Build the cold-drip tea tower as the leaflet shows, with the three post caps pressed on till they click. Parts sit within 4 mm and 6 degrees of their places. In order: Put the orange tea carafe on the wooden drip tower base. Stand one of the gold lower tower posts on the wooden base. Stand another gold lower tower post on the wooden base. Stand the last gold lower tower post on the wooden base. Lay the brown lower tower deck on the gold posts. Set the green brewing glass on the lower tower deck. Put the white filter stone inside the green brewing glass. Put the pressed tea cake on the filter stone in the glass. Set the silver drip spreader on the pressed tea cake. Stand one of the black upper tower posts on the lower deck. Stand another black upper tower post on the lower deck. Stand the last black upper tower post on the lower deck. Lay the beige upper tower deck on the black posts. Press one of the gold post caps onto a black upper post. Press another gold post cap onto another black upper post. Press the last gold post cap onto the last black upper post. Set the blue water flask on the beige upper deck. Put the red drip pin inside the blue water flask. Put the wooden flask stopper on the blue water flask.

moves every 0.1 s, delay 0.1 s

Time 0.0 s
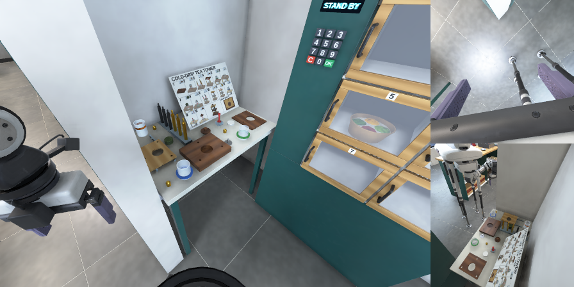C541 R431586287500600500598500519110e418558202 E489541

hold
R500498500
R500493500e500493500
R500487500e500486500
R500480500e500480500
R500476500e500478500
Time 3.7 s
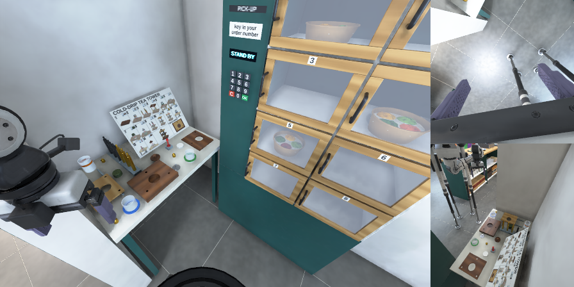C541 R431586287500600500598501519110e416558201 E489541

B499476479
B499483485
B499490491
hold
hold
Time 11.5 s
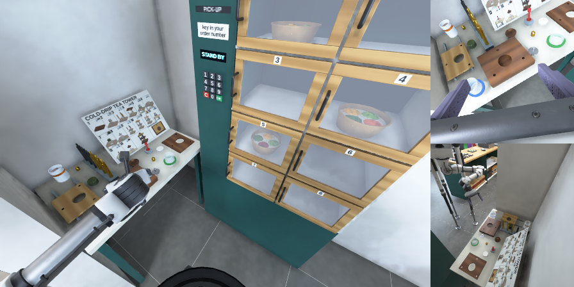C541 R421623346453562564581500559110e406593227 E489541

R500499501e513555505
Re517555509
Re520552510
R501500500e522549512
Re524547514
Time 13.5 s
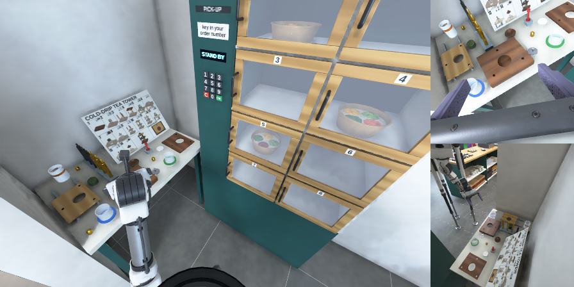C541 R420623345453562563581500559110e458662259 E489541

Re517504512
Re516504511
Re515503511
Re515502510
Re514502510
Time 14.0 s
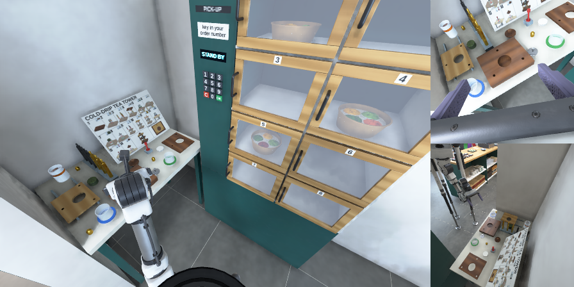C541 R420623346454562564581500559110e467665265 E489541

Re513501509
Re511501508
hold
hold
hold
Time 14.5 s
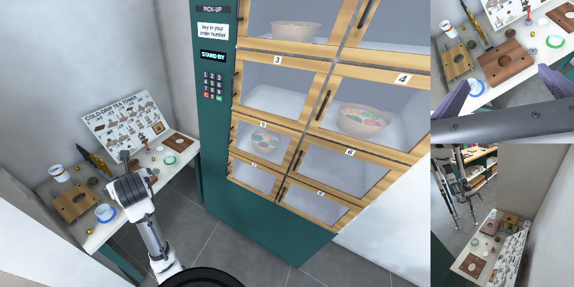C541 R421623346453562564581500559110e473665269 E489541

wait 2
R500499500
R499496501500500501500
R498491503501499503500
R497486504501499504500e498496510
R497480505502498505500e498495515
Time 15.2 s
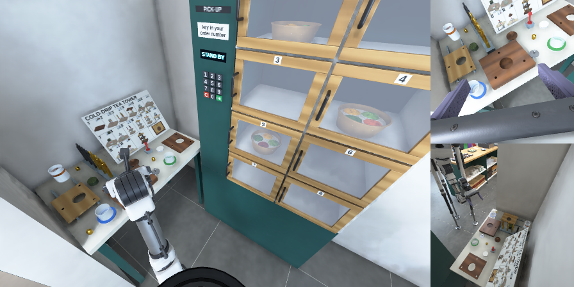C541 R420620346451560564580502560110e472665270 E489541

R496474507503497507500e497493518
R496469507503497508500e496491521
R497464508504496508500e497489525
R499460508505495508500e499487529
R501456507505495509500e502484532
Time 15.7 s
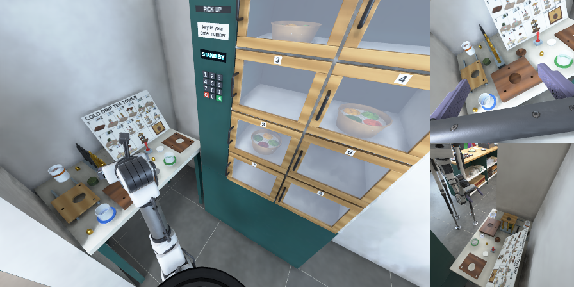C541 R418604350441549564576508565110e470660281 E489541

R503453505506494508500e506482535
R505451503507493507500e510479537
R507450500508493506500e515477539
R510450497509493505500e521474540
R512453494509492502500e527471540
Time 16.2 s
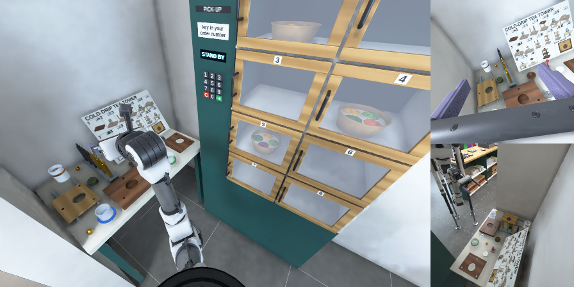C541 R421579351428533561567508574110e474650300 E489541

R514457491508492500500e532467539
R515462489508492497500e538465536
R516469486507492495500e544462532
R518476485506493492500e550460527
R519485484504494489500e554458521
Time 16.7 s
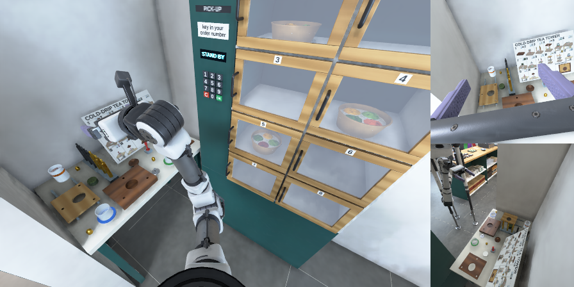C541 R429559346422529555556494583110e492632320 E489541

R520493484502495487500e558456515
R522501484499497485500e560455509
R525508486497498483500e560454501
R527514487495500481500e560453494
R530519488493502481500e558453487
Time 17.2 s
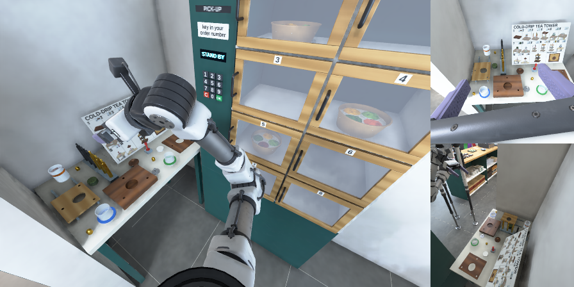C541 R440559338429550551548481586110e523609326 E489541

R532523488490504481500e556454481
R535525488488505481500e551455476
R537525487486507482500e546457472
R538525487485509483500
R538524486485510484500e537460466
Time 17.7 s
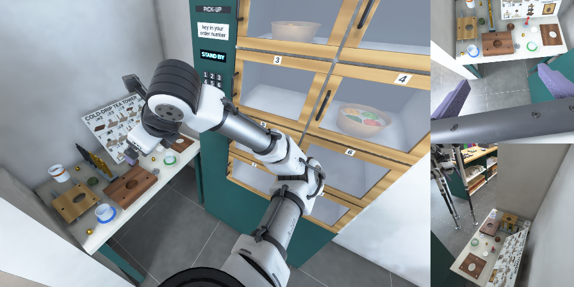C541 R459572331456579542550483585110e551586315 E489541

R536523485485510486500e536455460
R536519484485511487500e530459461
R533516483485511489500e522468466
R530514484486512490500e517472469
R527511485487511492500e512475472
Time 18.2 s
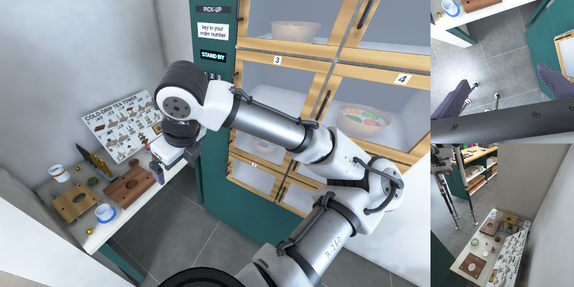C541 R477582322482596524564493577110e567566297 E489541

R523509485488510493500e511478474
R519507487490509495500e507482478
R515505489492507496500e505486482
R512504491493506496500e503487486
R508503493495504497500e502490490
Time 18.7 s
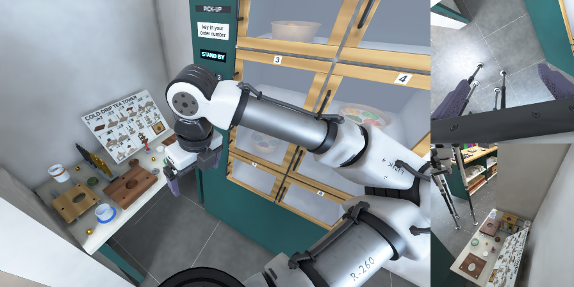C541 R488586315495600507575499566110e572555284 E489541

R504501497497502499500
R502500499499501500500
hold
hold
hold
B503501502
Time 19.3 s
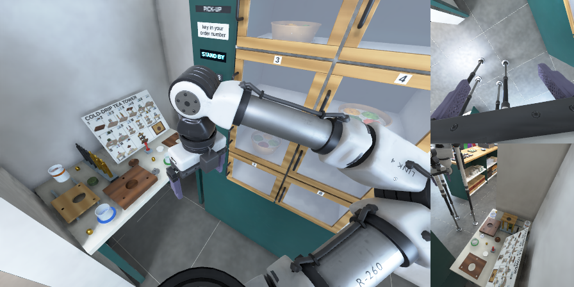C541 R489587314496600504578500563110e572553281 E489541

B511502506
B523503513
B536505520
B547507525
B555508530
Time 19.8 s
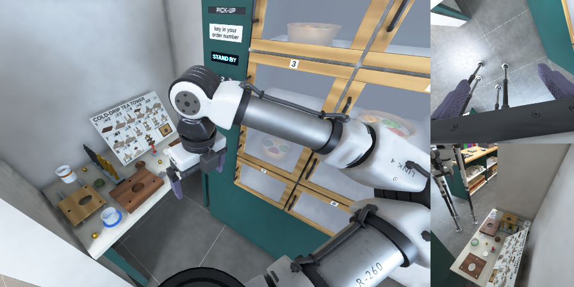C540 R489587314496600504577500563110e574553278 E489541

B561509533
B564510535
B565510536
B563510535
B559509533
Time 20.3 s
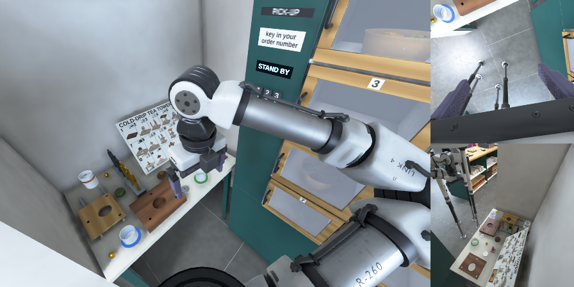C541 R489587314496600504577500563110e575553277 E489541

B553508529
B544507524
B533505518
B520503511
B508501505
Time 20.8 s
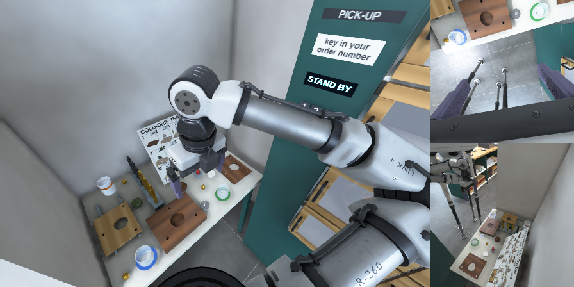C541 R490587314497600504577500563110e573553279 E489541

hold
hold
hold
hold
hold
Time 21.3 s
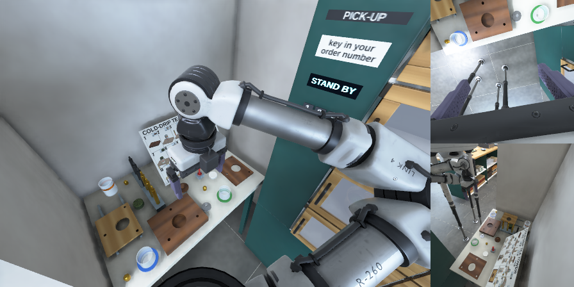C541 R489587314496600504577500563110e572553281 E489541

hold
E502501
E518512
E545529
E570545
E578550
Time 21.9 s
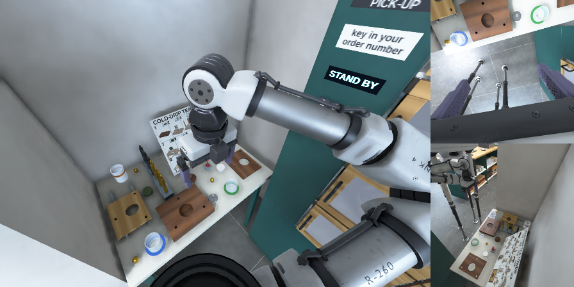C544 R498585315497600504583500555110e577552274 E494544

E562540
hold
hold
hold
hold
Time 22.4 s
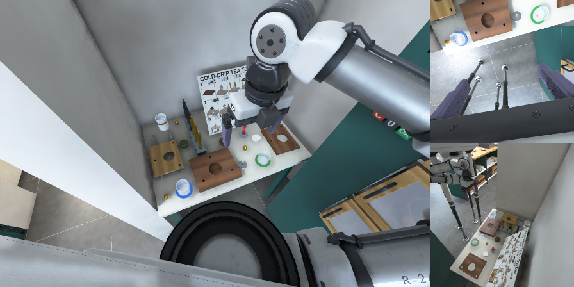C554 R520582314498600505595500532110e586548254 E509554

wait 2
R500499500500500500472
R497497503
R493496507
R485503515
R477512523
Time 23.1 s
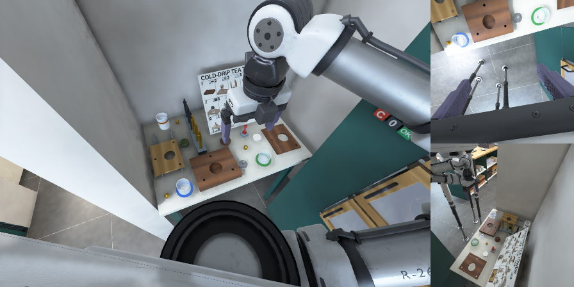C554 R518581316498600505595500532099e586547256 E509554

R470519530501500501500
R467523534e486492543
R466525535502500501500
R466525535503500501500e483507549
R466525534e483518552
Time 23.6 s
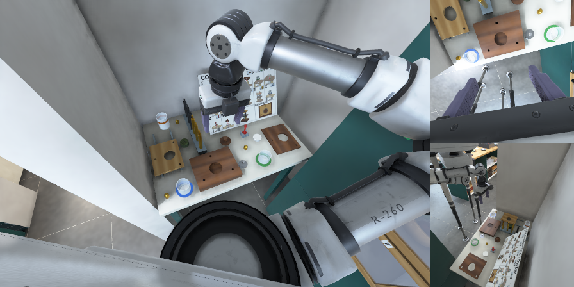C554 R502592333498600506595500532082e579542277 E509554

R466525535502500501500e480517549
R465525535503500501500e477511543
R465525535503500501500e474507539
R465525534
R466525535502500501500
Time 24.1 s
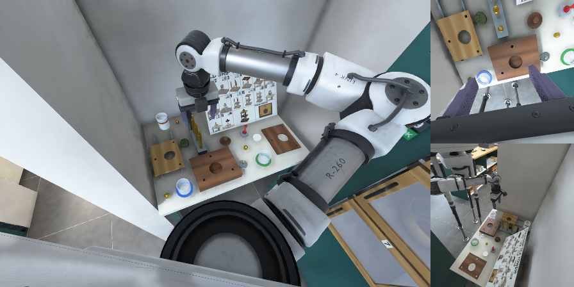C554 R485605351497599510595500532082e568549302 E509554

R466525535503500502500
R466525535
R466525534502500501500e467513529
R465525535503500501500e465512527
R465525535e465515525
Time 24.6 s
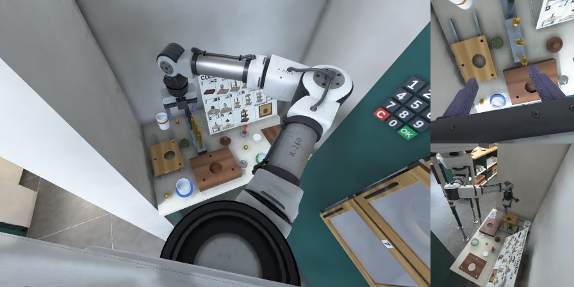C554 R467619370496599513595500532082e551556320 E509554

R466526535502500501500e465519523
R466526535502501501500e462517521
R466526535503501501500
R466526535503500501500
R466526535
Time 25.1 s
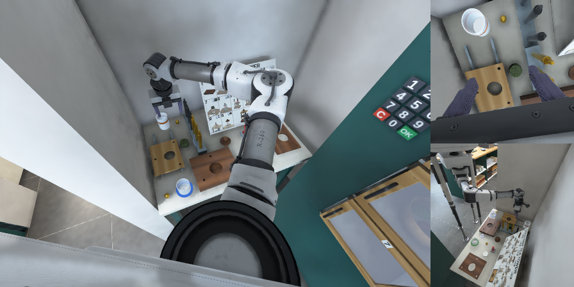C554 R450632389495598517595500532082e531565332 E509554

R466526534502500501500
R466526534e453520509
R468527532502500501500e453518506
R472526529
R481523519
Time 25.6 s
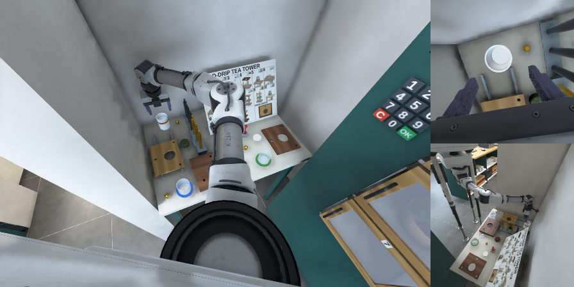C554 R433646406494598519595500532082e507575338 E509554

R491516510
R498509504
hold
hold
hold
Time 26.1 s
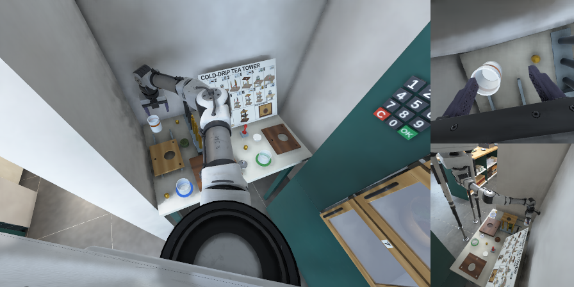C554 R429651410494598520595500532082e497581338 E509554

R498495499
R496491498499500500500
R491490494494500498500
R488494491490500496500
R485499489488500495500
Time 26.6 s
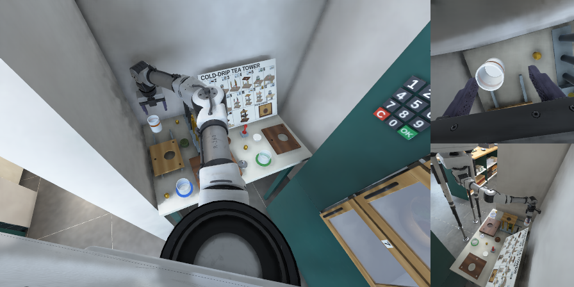C554 R427648409495599514595500532082e495580338 E509554

R487503489489500496500
R490506492493500497500
R494508495497500498500
R497506498
hold
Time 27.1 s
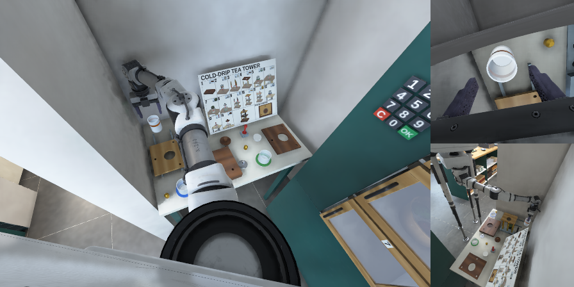C554 R421650405500600501595499532082e478582335 E509554

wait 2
R500506500
R500512500
R500519500
R500523501
R500523500
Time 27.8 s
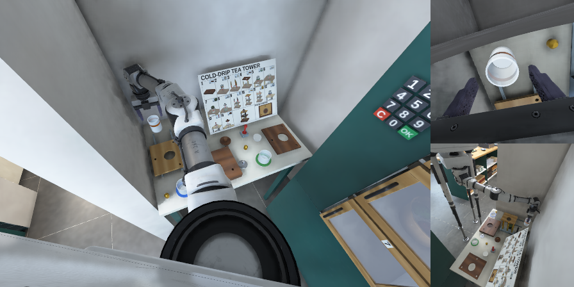C554 R421655405501600501595499532082e477585335 E509554

R500520500
R500514501
R500510500e497502498
hold
hold
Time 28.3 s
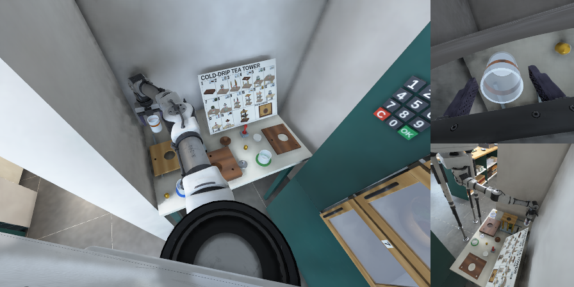C554 R422664405501600501595499532082e474590333 E509554

hold
R500500500500500501495
hold
hold
hold
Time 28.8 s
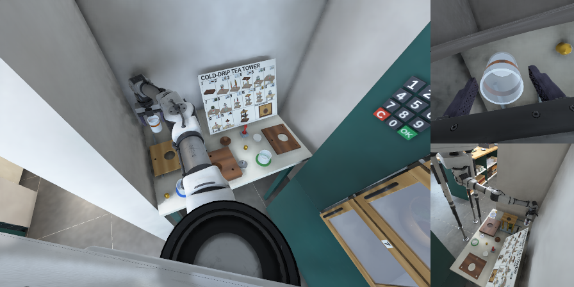C554 R421664405500600501595500532082e475589333 E509554

R500500500500500500495
hold
R500500501500500500495
hold
R500500500500500500495
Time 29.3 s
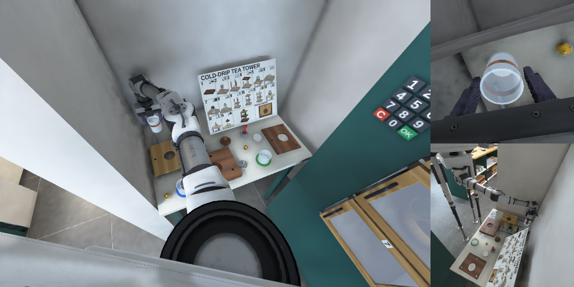C554 R421664405500600501595500532067e475589333 E509554

hold
R500500500500500500495
hold
R500500500500500500495
hold
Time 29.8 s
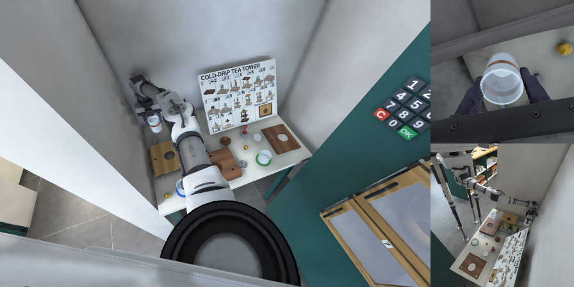C554 R421664405500600501595500532057e474589333 E509554

R500500500500500500495
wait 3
R500499500
R500496500
R500493500
R501490499
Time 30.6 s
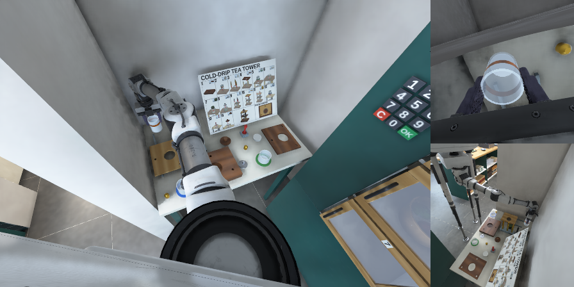C554 R421663405500600501595500532055e475589333 E509554

R505486493
R511483484
R519485473
R525489463e560485508
R529492457
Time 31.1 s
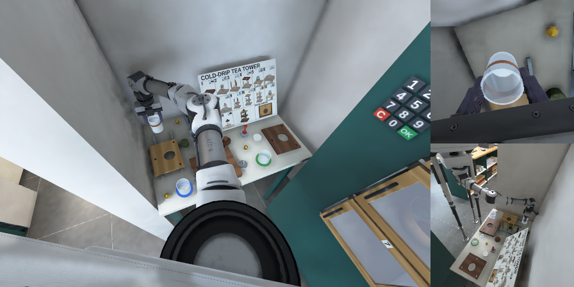C554 R427657397500600502595500532055e490585337 E509554

R530492454499500499500
R531492453
R532493453e547490493
R534493455e547488490
R536493458e546489488
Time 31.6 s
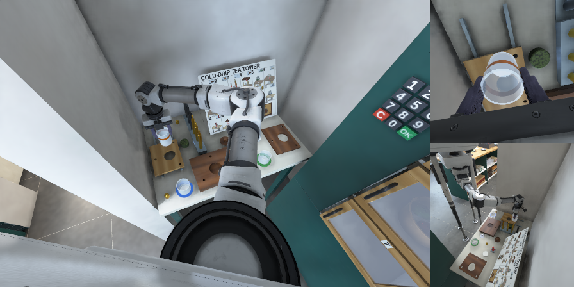C554 R442654372500600501595499532055e520579336 E509554

R541494462
R544492467
R547493471e546488477
R549494475e547487473
R552494479e546488469
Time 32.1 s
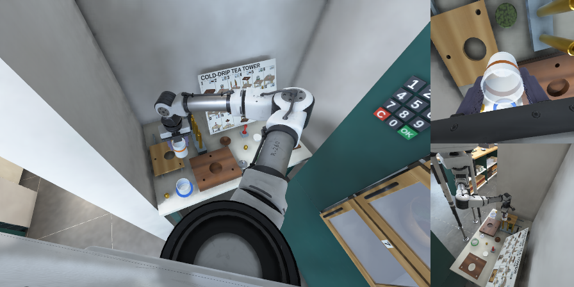C554 R465650354500600501595500532055e545572327 E509554

R552493481
R552495482
R551498482e539492460
R547506484e533495462
R540514486e525501468
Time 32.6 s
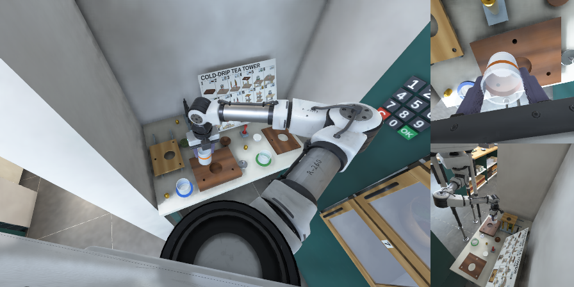C554 R492648343500600500595500532055e568568307 E509554

R526518491
R512517496
R504511499
hold
hold
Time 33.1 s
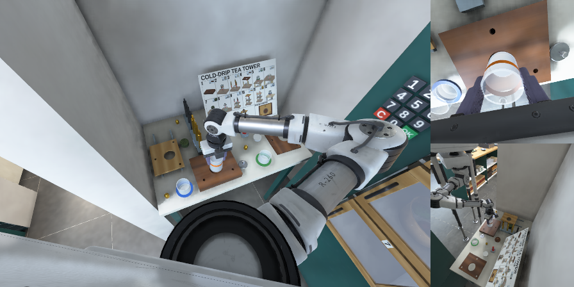C554 R501656339500600500595500532055e576571298 E509554

R500500500
hold
R499502499
R499505499501500500500
R499507499
R499507499
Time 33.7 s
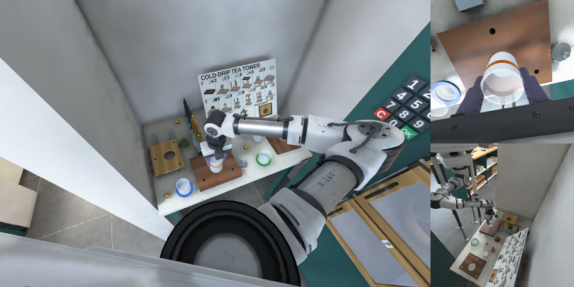C554 R501657339500600501595500532055e576571298 E509554

R500508500
R500511500
R500510500
R500506500
R500503500
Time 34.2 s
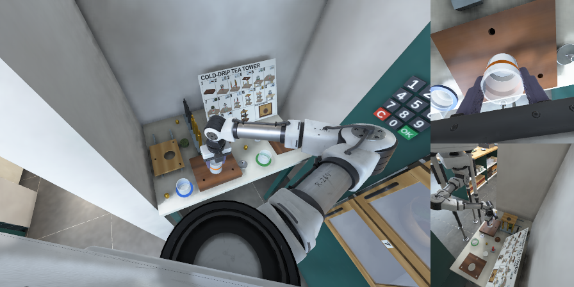C554 R501662339500600501595499532055e575575299 E509554

hold
hold
R500501499500500500517
hold
hold
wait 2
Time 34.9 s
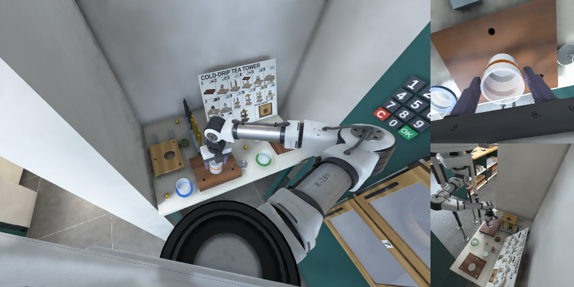C554 R501663339500600501595499532072e575575299 E509554

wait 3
R500498500
R500495500
R500490500
R500487500
R500483501e500487499
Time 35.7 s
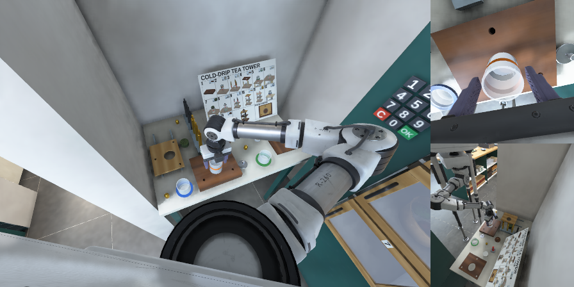C554 R501661339500600501595499532072e575574298 E509554

R499480502500500500464
R495475509
R489472517
R483471528
R478472536e477488527
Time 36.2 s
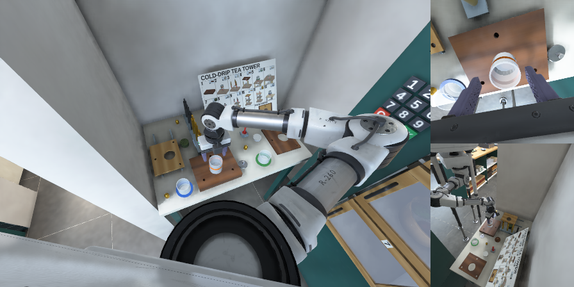C554 R499649343500600501595499532065e574568300 E509554

R475473539e473487529
R475473539
R477476537
R480481532500500500500
R486493522
